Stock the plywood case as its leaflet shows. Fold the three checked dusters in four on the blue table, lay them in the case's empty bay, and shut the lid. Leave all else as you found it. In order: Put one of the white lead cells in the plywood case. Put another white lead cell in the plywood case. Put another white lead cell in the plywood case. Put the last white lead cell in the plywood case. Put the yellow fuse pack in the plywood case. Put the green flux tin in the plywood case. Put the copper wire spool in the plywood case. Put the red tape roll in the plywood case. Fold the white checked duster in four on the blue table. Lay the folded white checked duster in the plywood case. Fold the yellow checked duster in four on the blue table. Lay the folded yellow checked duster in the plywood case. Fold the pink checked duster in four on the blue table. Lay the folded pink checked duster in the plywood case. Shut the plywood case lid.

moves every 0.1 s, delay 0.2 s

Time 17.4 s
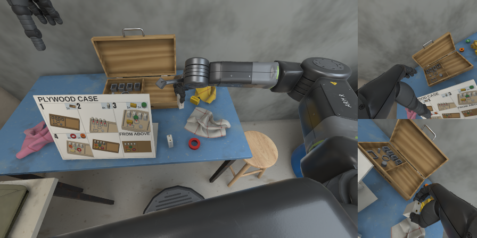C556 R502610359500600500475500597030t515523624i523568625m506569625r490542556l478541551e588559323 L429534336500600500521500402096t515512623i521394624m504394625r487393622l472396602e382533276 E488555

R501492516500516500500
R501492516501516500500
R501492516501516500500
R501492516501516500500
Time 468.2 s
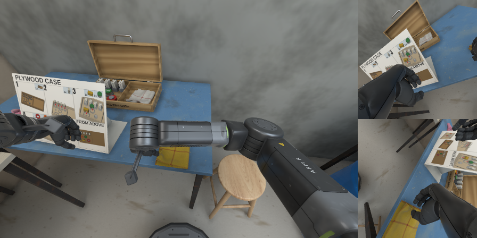C546 R476617320538589524411528537016t515531624i521562625m504562625r487562622l472564609e557578308 L415594317500600500508500400017t515469624i521437625m504438625r487437622l472435609e363550235 E500542

R514499487506507516500
R513503487507507516500
R513504488507507516500
R514505488507507516500
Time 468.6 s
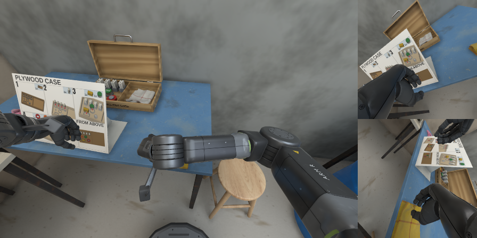C546 R481615315520593530412504547016t515531624i521562625m504562625r487562622l472564609e569584305 L415594317500600500508500400017t515469624i521437625m504438625r487437622l472435609e363550235 E500542

R514505488506507516500
R513505488506507516500
R513505488506507516500
R513506487507507516500e525520472
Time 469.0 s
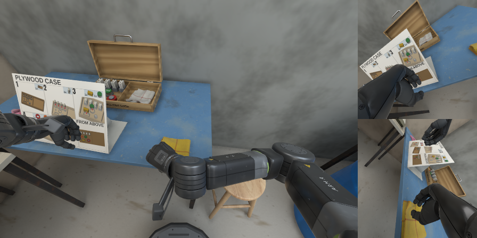C546 R485617311502593537418480554016t515531624i521562625m504562625r487562622l472564609e580593297 L415594317500600500508500400017t515469624i521437625m504438625r487437622l472435609e363550235 E500542

R514506487507507516500e524519470
R513506488507507516500
R513506489506506515500
R508503493504504510500
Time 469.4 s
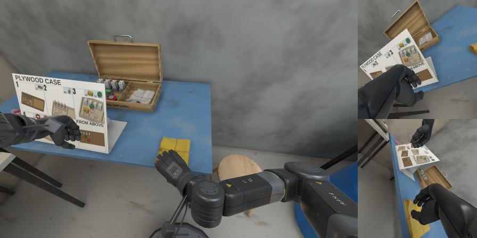C546 R490619306486588546431458559016t515531624i521562625m504562625r487562622l472564609e590601286 L415594317500600500508500400017t515469624i521437625m504438625r487437622l472435609e363550235 E500542

R504501497502502504500
hold
hold
hold
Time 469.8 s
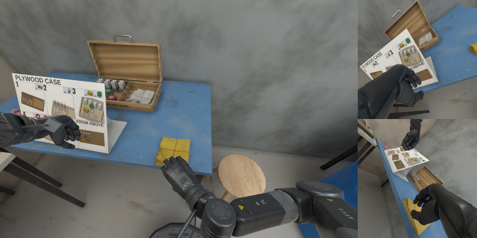C546 R492620303477582552441446560016t515531624i521562625m504562625r487562622l472564609e596606277 L415593317500600500508500400017t515469624i521437625m504438625r487437622l472435609e363550235 E500542

hold
hold
R502499501
hold
hold
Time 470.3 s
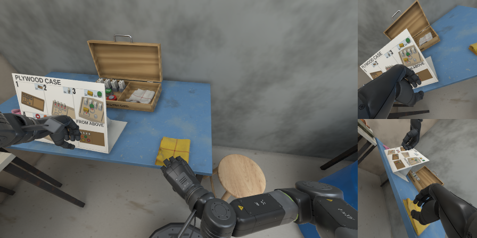C546 R492620303477582552441446560016t515531624i521562625m504562625r487562622l472564609e596606277 L415593317500600500508500400017t515469624i521437625m504438625r487437622l472435609e363550235 E500542

hold
R502504504502503506500t500494500i500506500m500506500r500506500l500506500
R504508508505505512500t500489500i500512500m500512500r500510500l500511500
R505512510506507516500t500485500i500516500m500516500r500515500l500514500
R505511510507507516500t500483500i500517500m500515500r500517500l500515500
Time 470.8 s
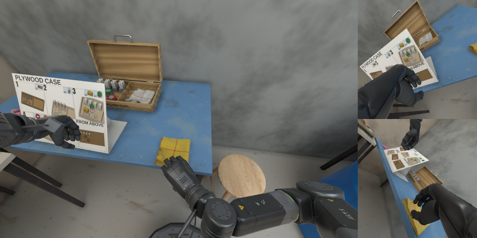C546 R493621304476581553443444560018t515530624i521563625m504564625r487564622l472566609e596607276 L415593317500600500508500400017t515469624i521437625m504438625r487437622l472435609e363550235 E500542

R504511510506506514500i500512500m500512500l500513500
R504512510505504511500t500493500r500507500e502505488
R503513510m500503500
R503513510
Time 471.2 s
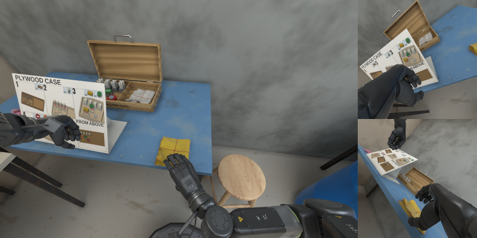C546 R494625308466570562462429559057t515511624i521583625m504583625r487583622l472586610e600611266 L415593317500600500508500400017t515469624i521437625m504438625r487437622l472435609e363550235 E500542

R502512510
R502512510
R502512509
R502511508
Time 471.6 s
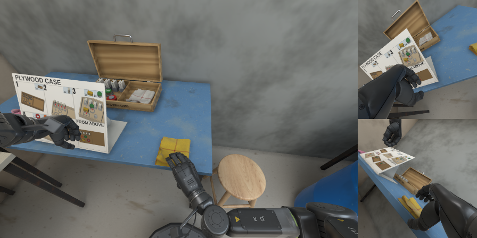C546 R495630312463567565466426558062t515508624i521585625m504585625r487586622l472588609e600611264 L415593317500600500508500400017t515469624i521437625m504438625r487437622l472435609e363550235 E500542

R502511506
R501510505
R501510503
R501509503
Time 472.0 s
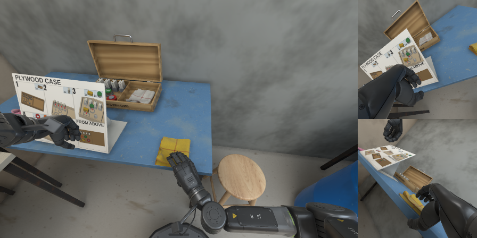C546 R495635315463567565466426558062t515508624i521585625m504585625r487586622l472588609e600612264 L415593317500600500508500400017t515469624i521437625m504438625r487437622l472435609e363550235 E500542

R501508502e499500501
R501507502e499500502
R501506501e499500501
R501506500
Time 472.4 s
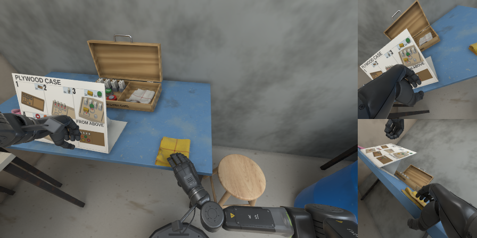C546 R495639316463567564466426558062t515508624i521585625m504585625r487586622l472588609e599612264 L415593317500600500508500400017t515469624i521437625m504438625r487437622l472435609e363550235 E500542

hold
R501501500
hold
hold
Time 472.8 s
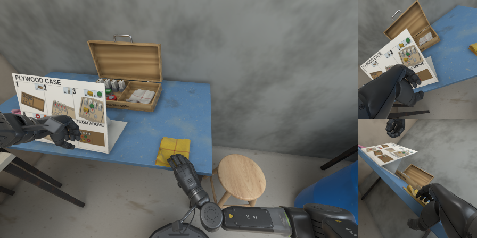C546 R495641317463567565466426558062t515508624i521585625m504585625r487586622l472588609e599612264 L415593317500600500508500400017t515469624i521437625m504438625r487437622l472435609e363550235 E500542

R501500498
R500500496
R500500493
R499500493
R499500492
R499500491
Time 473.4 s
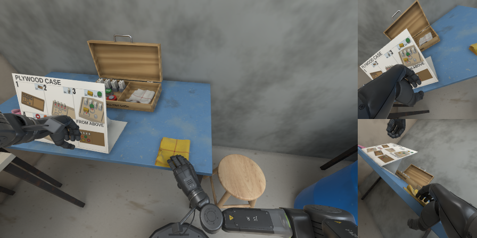C546 R495641315463567565466426558062t515508624i521585625m504586625r487586622l472588609e599613263 L415594317500600500508500400017t515469624i521437625m504438625r487437622l472435609e363550235 E500542

R500500490
R500500490
R499499491
R499499492m500499500
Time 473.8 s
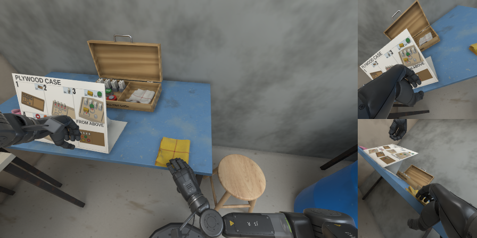C546 R494641312463567565466426558062t515508624i521585625m504586625r487586622l472588609e599614261 L415593317500600500508500400017t515469624i521437625m504438625r487437622l472435609e363550235 E500542

R500499495
hold
R501500500
hold
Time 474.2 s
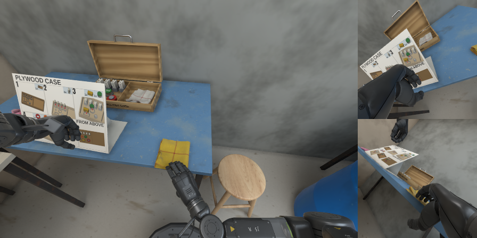C546 R494641308463567564466426558062t515508624i521585625m504585625r487586622l472588609e599615260 L415593317500600500508500400017t515469624i521437625m504438625r487437622l472435609e363550235 E500542

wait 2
R501494502
R501490504e501497506
R502490509e501495508
R503494513e501495508
